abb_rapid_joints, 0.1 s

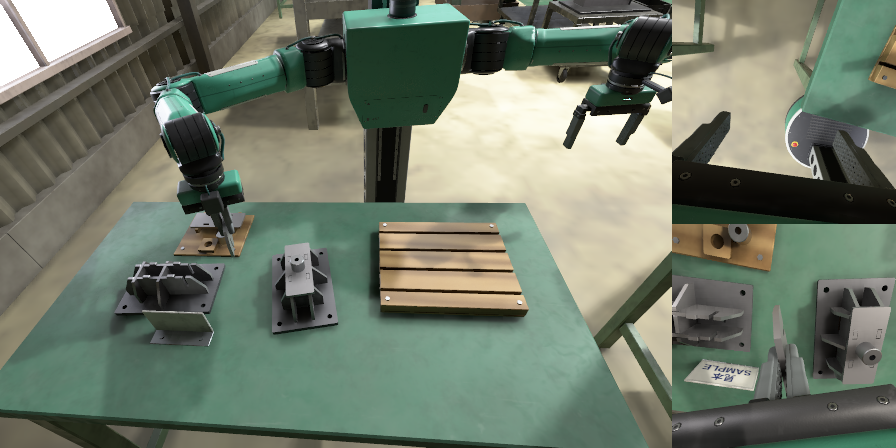R joints 87 62 -76 90 -91 102 13, 607 -442 998, -1 0 -100, -25 97 0, 6. L joints 100 75 -82 121 -78 104 -133, 450 384 1049, -1 0 -100, 0 -100 0, 110. Torso joints 581. Base. Camera 1129 -200 1476, -73 -2 -68, 3 100 -6
T_ROB_R: MoveAbsJ [87.1,62.2,-76.1,90.3,-91.1,101.5,13.4], vmax, fine, tool0;
T_ROB_R: g_MoveTo 5.7;
T_ROB_L: MoveAbsJ [100.2,75.5,-81.9,120.5,-78.1,104.0,-133.3], vmax, fine, tool0;
T_ROB_L: g_MoveTo 110.0;
Set_torso [581.2];
Set_base [0.0,0.0,0.0];

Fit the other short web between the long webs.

T_ROB_R: MoveAbsJ [86.8,64.0,-75.6,84.8,-92.6,101.2,12.3], vmax, fine, tool0;
T_ROB_R: g_MoveTo 0.3;
